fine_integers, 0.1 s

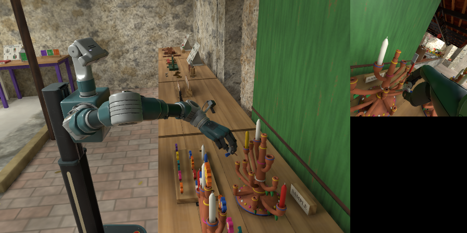R 661 -211 237, 44 -13 -89, 55 -75 38, 9, tips 15 34 124, 23 58 125, 6 59 125, -10 43 56, -22 41 51. Base. Camera 525 -1064 759, -8 91 -40, 100 6 -6
66055,-21121,23731,26430,9489,5578,923,1499,3397,12424,2347,5759,12522,635,5881,12516,-993,4308,5587,-2164,4148,5139,0,0,0

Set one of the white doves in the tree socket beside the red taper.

67340,-23544,24401,25359,11262,4467,0,1689,5009,11908,2256,4938,12271,580,5211,12221,-1024,4252,5599,-2094,4063,5219,-2,-3,0
